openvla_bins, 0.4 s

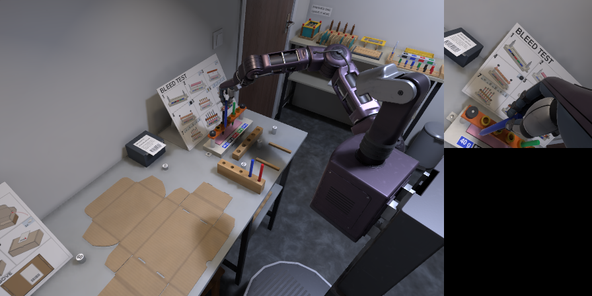R 19 -177 1054, -2 73 68, -78 -44 44, 3, tips 13 32 105, 20 46 106, 6 49 106, -9 35 50, -18 34 45. Base. Camera 843, 3 -73 -69

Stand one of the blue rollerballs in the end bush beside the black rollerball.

105 122 143 132 127 129 1 128 128 128 128 128 128 128 128 128 128 128 128 128 128 128 128 128 128
